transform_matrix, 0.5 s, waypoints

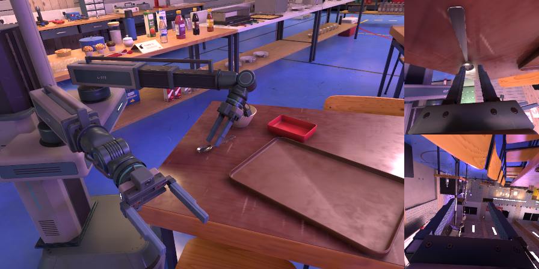R 476 -660 911, 64 -74 -18, 76 66 0, 80. L 551 -161 781, -54 -42 -72, 62 -79 0, 30. Camera 527 -982 1276, -1 87 -49, 100 -2 -6
right matrix: -0.116 0.755 0.645 0.476 0.134 0.655 -0.743 -0.660 -0.984 0.000 -0.177 0.911; gripper: 0.080
left matrix: 0.569 0.616 -0.545 0.551 0.447 -0.788 -0.423 -0.161 -0.690 -0.003 -0.724 0.781; gripper: 0.030

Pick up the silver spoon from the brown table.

right matrix: -0.116 0.755 0.645 0.476 0.134 0.655 -0.743 -0.660 -0.984 0.000 -0.177 0.912
left matrix: 0.577 0.605 -0.548 0.554 0.442 -0.796 -0.413 -0.154 -0.686 -0.004 -0.727 0.780
